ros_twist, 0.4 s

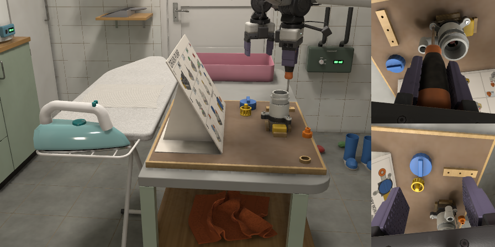R 560 -260 218, 0 0 -100, -52 -85 0, 70. L 363 -177 230, 0 0 -100, -41 91 0, 29. Base. Camera -378 854 523, 72 -59 -38, -64 -77 -1

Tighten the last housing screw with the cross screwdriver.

right_twist: {linear: {x: 0.000, y: 0.000, z: 0.000}, angular: {x: 0.00, y: 0.00, z: 0.00}}
right_gripper: {position: 0.070}
left_twist: {linear: {x: 0.001, y: -0.005, z: 0.000}, angular: {x: 0.02, y: 0.00, z: -1.56}}
left_gripper: {position: 0.000}
cmd_vel: {linear: {x: 0.000, y: 0.000}, angular: {z: 0.000}}
